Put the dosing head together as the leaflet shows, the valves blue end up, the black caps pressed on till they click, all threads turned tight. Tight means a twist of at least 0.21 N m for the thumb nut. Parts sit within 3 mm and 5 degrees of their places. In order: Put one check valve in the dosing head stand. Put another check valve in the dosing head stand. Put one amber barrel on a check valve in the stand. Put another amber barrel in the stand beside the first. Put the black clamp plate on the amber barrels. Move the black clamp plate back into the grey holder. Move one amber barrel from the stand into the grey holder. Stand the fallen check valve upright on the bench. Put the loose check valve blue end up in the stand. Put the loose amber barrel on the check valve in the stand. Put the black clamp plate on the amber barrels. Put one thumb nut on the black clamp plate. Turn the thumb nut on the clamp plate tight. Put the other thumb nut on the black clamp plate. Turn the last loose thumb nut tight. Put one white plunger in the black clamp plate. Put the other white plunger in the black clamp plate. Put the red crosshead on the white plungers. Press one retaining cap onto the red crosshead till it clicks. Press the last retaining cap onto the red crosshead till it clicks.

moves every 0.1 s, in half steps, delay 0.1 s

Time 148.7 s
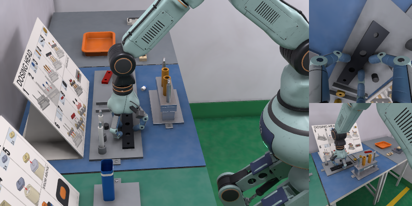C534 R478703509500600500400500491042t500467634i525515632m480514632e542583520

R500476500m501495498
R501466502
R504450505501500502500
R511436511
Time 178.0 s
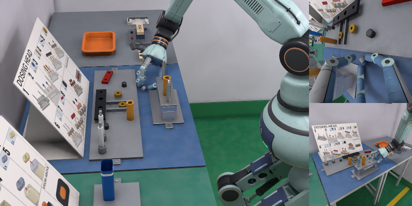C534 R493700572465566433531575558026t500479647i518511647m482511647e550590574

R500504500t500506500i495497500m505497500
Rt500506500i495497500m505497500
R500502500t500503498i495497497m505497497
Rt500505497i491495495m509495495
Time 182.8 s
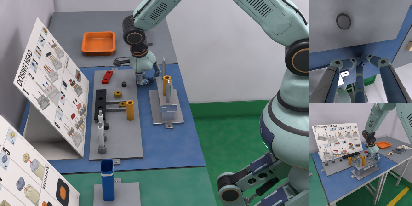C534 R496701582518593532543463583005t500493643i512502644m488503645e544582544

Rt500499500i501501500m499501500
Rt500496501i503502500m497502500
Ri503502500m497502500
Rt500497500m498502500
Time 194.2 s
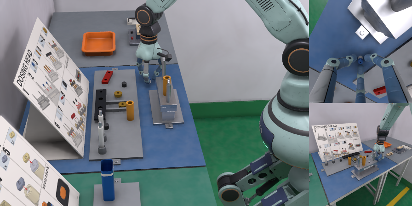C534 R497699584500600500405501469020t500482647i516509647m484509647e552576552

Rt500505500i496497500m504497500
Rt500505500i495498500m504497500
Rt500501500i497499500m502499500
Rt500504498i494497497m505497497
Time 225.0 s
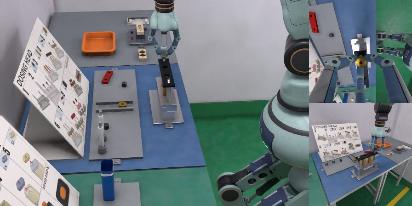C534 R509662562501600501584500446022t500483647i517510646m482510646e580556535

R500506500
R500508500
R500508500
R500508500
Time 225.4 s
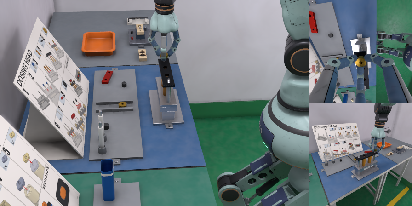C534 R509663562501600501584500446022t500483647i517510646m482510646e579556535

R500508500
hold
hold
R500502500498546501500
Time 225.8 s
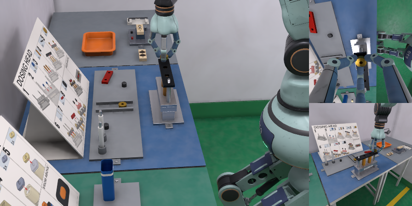C534 R509665562501600501584500446022t500483647i517510646m482510646e579556536

R500502500498594501500
R501502502500610500500
R501502502500610500500t500510495i489494494m511492494
R501500502499612498500t500511495i487493494m513491494
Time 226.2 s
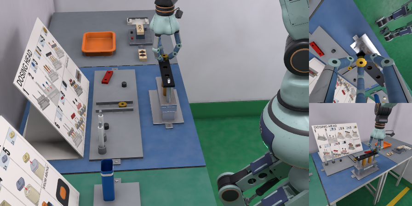C534 R509665562500600500534500406022t500483647i517510646m483511646e579556536

R503500501497610499500i486492493m513491493
R502502499498608501500
R502502499500610500500
R502500499499612498500i486493493
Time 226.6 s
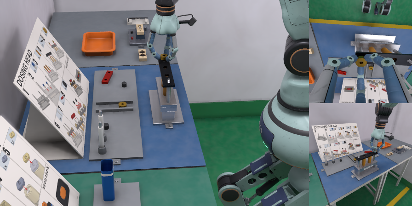C534 R510665562500600499453499412022t500483647i517509646m483511646e579556536

R502500499497612499500
R502502499498610501500
R502500499500610500500
R502500499499608498500
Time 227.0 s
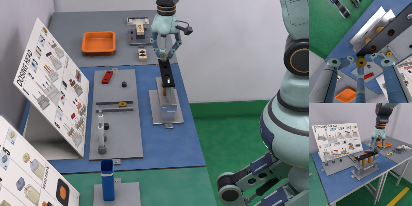C534 R510665562499600499403499477022t500483647i517510646m483511646e580556536

R499502498498610501500
R499500498498610501500
R499500498498612501500
R499502498500608500500
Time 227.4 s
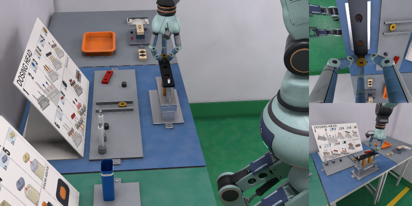C534 R510665561499600499418499558022t500483647i517510646m483511646e580556535

R499500498500608500500
R499500498498612501500
R500500500498612501500m512490493
R498500501498610501500
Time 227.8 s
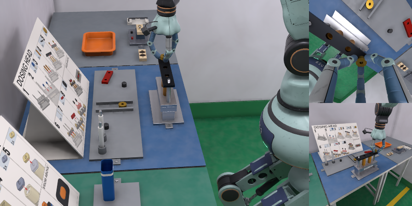C534 R510665561498600500487500599022t500483647i518510646m483511646e580556535

R498502501499610498500
R500500500499610498500
R498500501500612500500
R498502501500610500500
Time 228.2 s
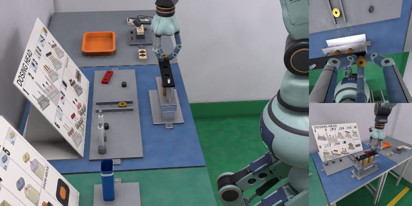C534 R509665561499600501565500576022t500483647i517510646m483510646e579556535

R500500500498610501500
R500500500498610501500
R501502502500602500500t500508496i489495495m509493495
R500500500500562500500t500503499i496498499m503497499
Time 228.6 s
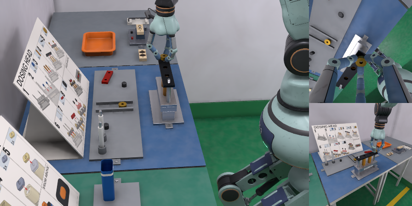C534 R509665561499600501600501503022t500483647i517510646m483510646e579556536

R500500500500524500500t500499500i501501500m499501500
Rt500497500i503502500m497502500
Rt500495500i504503500m496502500
Rt500492499i506504500m494503500
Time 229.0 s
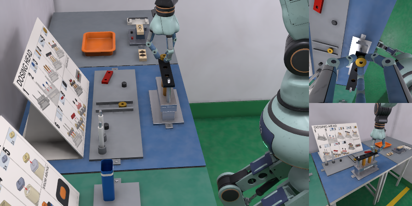C534 R509665561500600501599501484027t500480647i520511646m481512646e579556536

Rt500494499i502502500m497501500
Rt500497500
hold
hold
R500500500500454500500
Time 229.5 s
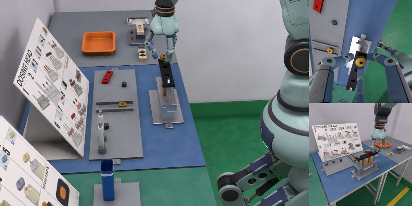C534 R509665561500600501599501484037t500473647i523513646m477513646e579556536

R502500499500406500500
R502500499500392500500
R502500499500390500500
R501500502500390500500
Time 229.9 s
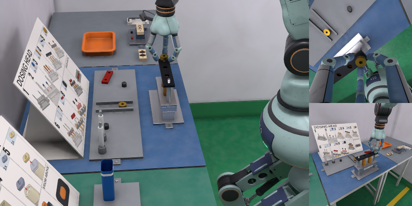C534 R509665561499600500588500548037t500474647i523513646m477513646e579556536

R501500502500388500500
R500500500500388500500
R500500500500390500500
R500500500500388500500
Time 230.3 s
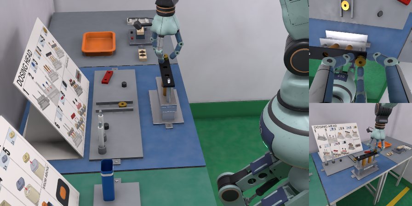C534 R510665561500600500523500597037t500474647i523513646m477513646e579556536

R500500500500388500500
R500500500500392500500
R500500500500388500500
R500500500500388500500
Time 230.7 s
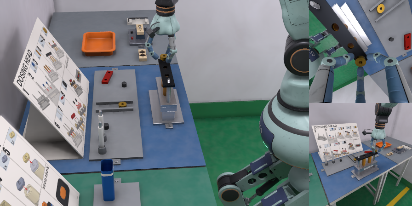C534 R510665561500600499442501582037t500474647i523513646m477513646e579556536

R500500500500390500500
R500500500500390500500
R500500500500390500500
R500500500501388502500
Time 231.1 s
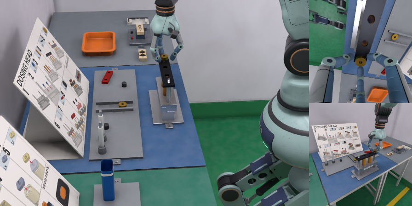C534 R510665561501600499401501512037t500474647i523513646m477513646e579556536

R500500500501388502500
R500500500502388499500
R500500500502388499500
R500500500500392500500
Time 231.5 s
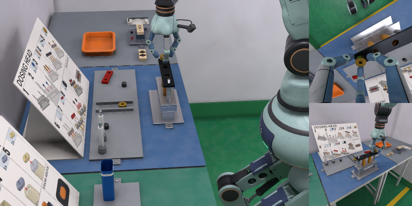C534 R510665561501600500425501433037t500474647i523513646m477513646e579556536

R500498500500388500500
R500498500500388500500
R500500500500388500500
R500500500500390500500
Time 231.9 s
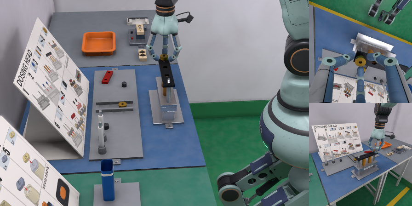C534 R510665561501600500500500400037t500474647i523513646m477513646e579556536

R500500500500390500500t500505500i496498500m504498500
R500500500500390500500
R500500500500396500500t500505500i496497500m504498500
R500500500501438502500t500505500i496497500m504498500
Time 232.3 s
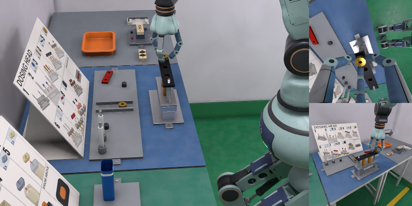C534 R510665561501600500574499433029t500478647i519512646m480512646e579556536

R500500500501478502500t500505500i496497500m504498500
Rt500501500i496498500m504498500
Rt500503498i497498498m503498498
R500500500499508498500t500508496i492495496m508495496
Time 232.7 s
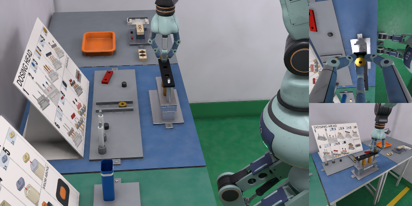C534 R510665562500600500586500448024t500480647i517510647m482510647e579556536

R500500500500546500500t500512495i487492493m512493493
R500500500500588500500t500512495m513493493
R500500500498608501500i487493493m512492494
R500500500500610500500
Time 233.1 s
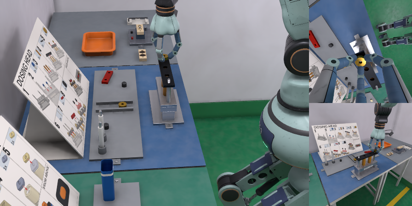C534 R510665562500600500555500416022t500481646i517509646m484510646e579556536

R500500500500612500500
R500500500500608500500
R500500500500612500500
R500500500500612500500
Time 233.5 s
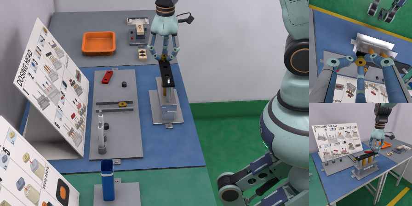C534 R510665562500600500474500403022t500482646i517509646m484510646e579556536

R500500500498612501500
R500500500498612501500
R500500500500612500500
R500500500499610498500
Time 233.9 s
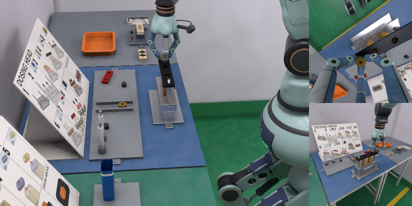C534 R510665561500600500410500456022t500482646i517509646m484510646e579556536

R500500500500610500500
R500500500500610500500i486494493m511491494
R500500500500610500500
R500500500500610500500
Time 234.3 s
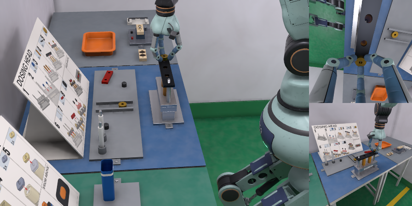C534 R510665561500600500407500538022t500482646i517510646m484510646e579556536

R500500500500610500500
R501500502500610500500
R501500502500612500500
R500500500500610500500
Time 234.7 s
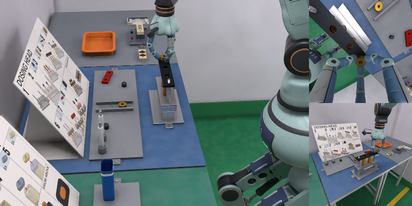C534 R510665561501600500467500594022t500481646i516510646m483510646e579556536

R501500502500610500500
R501500502500610500500
R500500500500612500500
R500500500500608500500
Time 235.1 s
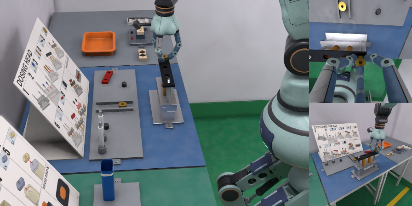C534 R509665561501600500548500588022t500481646i516510646m483510646e579556536

R500500500500612500500
R500500500500610500500
R502500499500612500500
R502500499500602500500t500508496i490494495m509494495
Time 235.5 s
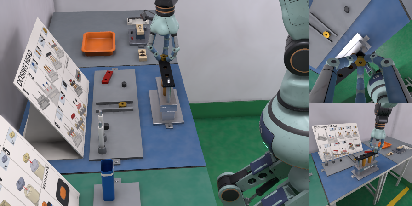C534 R509665562500600499597500522022t500481646i516510646m483510646e579556536

R500500500502564499500t500503499i497498499m503498499
R500498500502522499500t500499500i501501500m499501500
R500498500500504500500t500497500i503502500m497501500
Rt500495500i504503500m496502500
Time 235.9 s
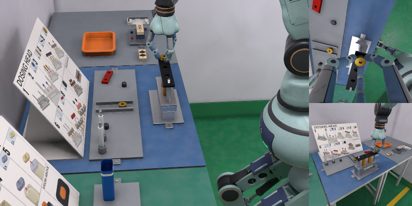C534 R510665561500600500599500483025t500480647i518510647m482511646e579556536

Rt500494500i504503500m495502500
Rt500496500i503502500m497502500
hold
hold
hold
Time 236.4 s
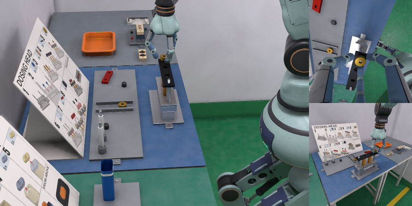C534 R510665562500600500599500483036t500474647i522513646m478513646e579556536

R500500500500454500500
R500500500500406500500
R500500500500390500500
R500502500500388500500
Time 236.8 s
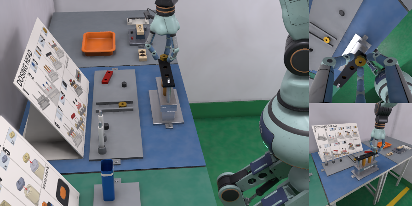C534 R510665562500600500596500529036t500474647i522513646m478513646e579556536

R500502500500390500500
R502500499500390500500
R502500499500392500500
R500500500500388500500
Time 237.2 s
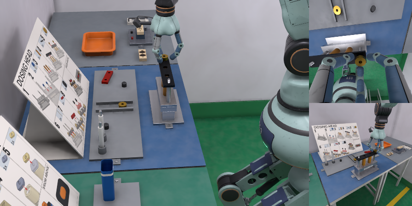C534 R510665561500600500543500590036t500474647i522513646m478513646e579556536

R498500501500390500500
R500500500500392500500
R500500500500388500500
R500500500500390500500
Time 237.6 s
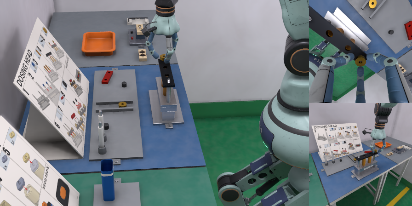C534 R510665561500600500462500593036t500474647i522513646m478513646e579556536

R500500500500388500500
R500500500500390500500
R500500500500388500500
R500500500500390500500
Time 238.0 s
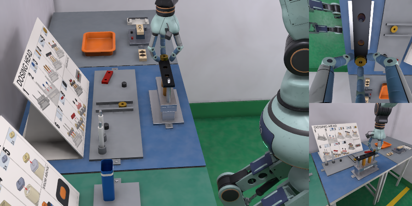C534 R510665561500600500405500532036t500474647i522513646m478513646e579556536

R500500500500390500500
R500500500500390500500
R500500500500388500500
R500500500500388500500
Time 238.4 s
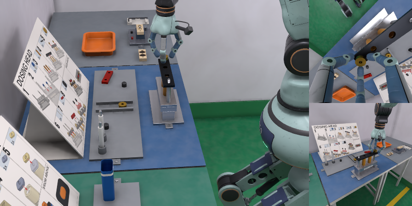C534 R510665561500600500413500450036t500474647i522513646m478513646e579556536

R500500500500392500500
R500500500500392500500
R500500500501390502500
R500500500501390502500
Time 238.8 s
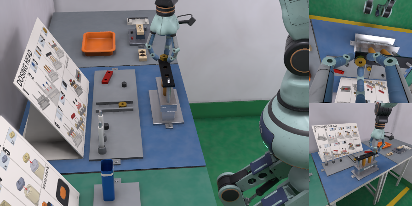C534 R510665561500600500478500402036t500474647i522513646m478513646e579556536

R500500500502388499500
R500500500502388499500t500505500i496498500m504498500
R500500500500390500500
R500500500500398500500t500505500i496498500m504498500
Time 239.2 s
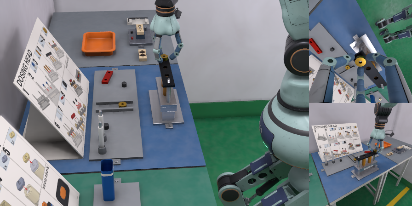C534 R510665561500600500559500419032t500476647i521512646m479512646e579556536

R500500500500436500500t500505500i496497500m504498500
R500500500500478500500t500505500i496497500m504498500
Rt500500499i496497500m501499500
Rt500504498i496497498m504497498
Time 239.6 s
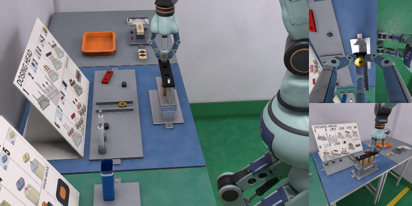C534 R510665562500600500585500448024t500480647i517510647m482511647e579556536

R500502500500508500500t500509496i491494495m510494495
R500502500500548500500t500513495i487492493m514492493
R500500500500590500500
R500500500500608500500t500511495i487493493
